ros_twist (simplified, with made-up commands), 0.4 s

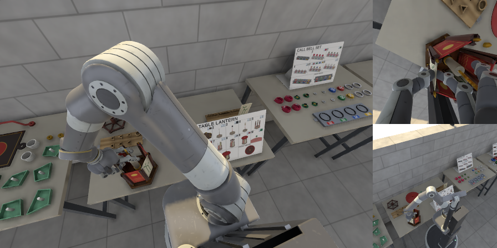R 359 365 953, 5 -13 -99, 43 -89 14, 0, tips 0 -11 175, 30 94 176, 0 9 177, -30 95 176. Base. Camera 9 133 1681, 55 -19 -81, -33 -95 0

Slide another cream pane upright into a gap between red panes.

twist: {linear: {x: -0.001, y: 0.000, z: -0.007}, angular: {x: 0.00, y: 0.00, z: 0.00}}
gripper: {position: 0.006}
thumb: {thumb_x: 0.000, thumb_y: -0.029, thumb_z: 0.008}
index: {index_x: 0.000, index_y: 0.000, index_z: 0.000}
middle: {middle_x: 0.000, middle_y: 0.039, middle_z: 0.012}
ring: {ring_x: 0.000, ring_y: 0.000, ring_z: 0.000}
cmd_vel: {linear: {x: 0.000, y: 0.000}, angular: {z: 0.000}}
